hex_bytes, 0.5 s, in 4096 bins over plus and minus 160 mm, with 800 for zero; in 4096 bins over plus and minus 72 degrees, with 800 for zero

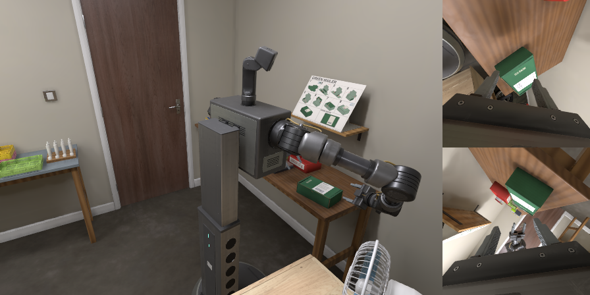R 661 774 1146, -26 31 91, -53 74 -41, 70. L 450 769 1447, 53 82 -21, 84 -54 3, 70. Base. Camera 928, 0 41 91, 100 1 0

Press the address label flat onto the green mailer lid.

8008008008008008005C980D7E97E48008008005DE800800800
